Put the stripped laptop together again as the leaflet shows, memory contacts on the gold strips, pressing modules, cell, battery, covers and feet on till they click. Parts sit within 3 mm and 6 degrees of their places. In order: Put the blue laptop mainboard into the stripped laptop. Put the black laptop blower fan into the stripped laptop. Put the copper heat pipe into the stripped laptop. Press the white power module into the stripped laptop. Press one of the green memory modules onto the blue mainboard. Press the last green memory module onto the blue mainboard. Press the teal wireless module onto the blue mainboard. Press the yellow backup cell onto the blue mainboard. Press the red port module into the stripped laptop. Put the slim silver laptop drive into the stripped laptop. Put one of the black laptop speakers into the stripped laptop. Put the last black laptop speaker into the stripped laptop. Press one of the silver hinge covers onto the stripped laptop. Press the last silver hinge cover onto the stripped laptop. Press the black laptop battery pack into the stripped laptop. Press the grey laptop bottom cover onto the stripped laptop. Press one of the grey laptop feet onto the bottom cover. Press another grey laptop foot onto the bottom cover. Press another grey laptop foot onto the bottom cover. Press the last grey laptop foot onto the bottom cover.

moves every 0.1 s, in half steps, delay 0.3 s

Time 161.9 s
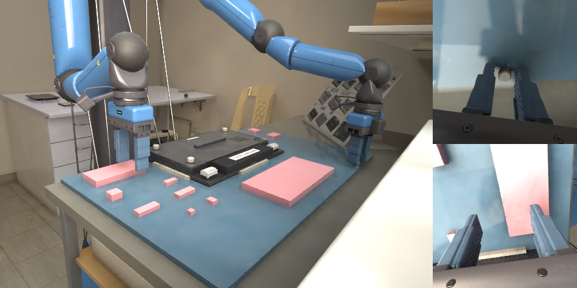C518 R459564400500600500425500566060e407529456 L601569435500600500583500556026e541489484

hold
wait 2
R500496500 L500496500
R500484500e500484500 L500484500e502482501
R500468500e499466502 L499468502e502464501
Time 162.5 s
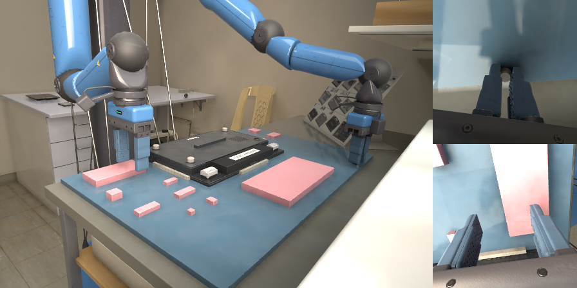C518 R459564400500600500425500566060e407529456 L601569435500600500583500556014e541489484

R500460500e499456502 L499458502e502454501
R498464501e499462502 L498464501e500462500
R498476501e499476502 L498476499e500474500
hold
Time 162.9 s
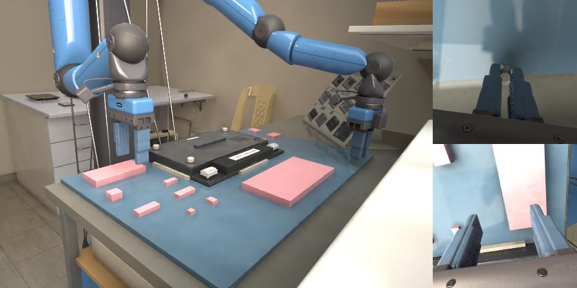C518 R459559400500600500425500566060e407526456 L601564435500600500583500556014e541486484

hold
hold
hold
hold
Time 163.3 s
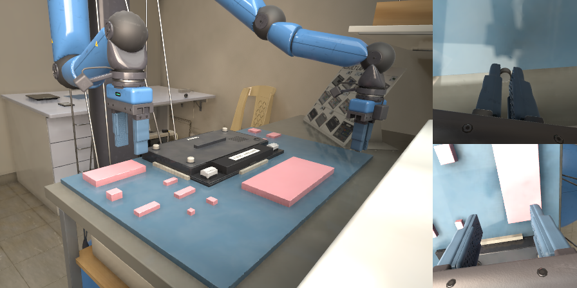C518 R459555400500600500425500566060e407520456 L601560436500600500583500556014e541480484

L499494502
L495490503
L481488509
L462486514
